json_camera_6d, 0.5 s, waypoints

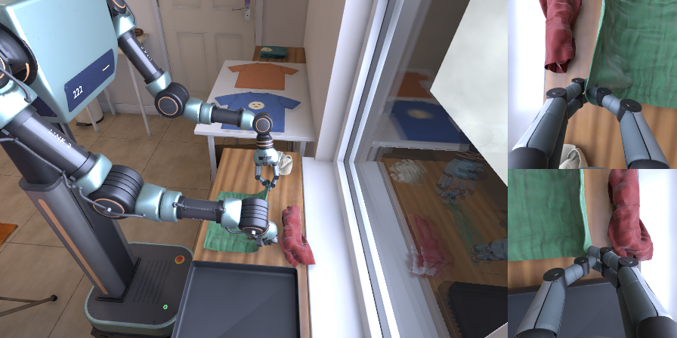R 34 217 894, 15 45 88, 99 -2 -15, 0, tips 0 -1 143, 12 1 146, -12 3 147. L 54 62 1072, 10 94 33, -99 6 12, 0, tips 0 3 145, 12 -3 148, -12 -3 146. Base. Camera 846, 1 -75 -66
{"right": {"position": [0.034, 0.217, 0.894], "rotation": [0.054, -0.893, 0.447, 0.988, -0.018, -0.154], "gripper": 0.000, "thumb": [0.000, -0.001, 0.143], "index": [0.012, 0.001, 0.146], "middle": [-0.012, 0.003, 0.147]}, "left": {"position": [0.054, 0.062, 1.072], "rotation": [-0.099, 0.336, -0.937, -0.991, 0.057, 0.125], "gripper": 0.000, "thumb": [0.000, 0.003, 0.145], "index": [0.012, -0.003, 0.148], "middle": [-0.012, -0.003, 0.146]}, "base": [0.000, 0.000, 0.000]}

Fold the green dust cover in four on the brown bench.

{"right": {"position": [-0.016, 0.202, 0.894], "rotation": [0.051, -0.901, 0.432, 0.967, -0.064, -0.247], "gripper": 0.000, "thumb": [0.000, 0.024, 0.126], "index": [0.012, -0.022, 0.132], "middle": [-0.012, -0.022, 0.132]}, "left": {"position": [0.014, 0.047, 1.073], "rotation": [-0.130, 0.351, -0.927, -0.971, 0.143, 0.190], "gripper": 0.000, "thumb": [0.000, -0.022, 0.129], "index": [0.012, 0.019, 0.135], "middle": [-0.012, 0.018, 0.135]}, "base": [0.000, 0.000, 0.000]}
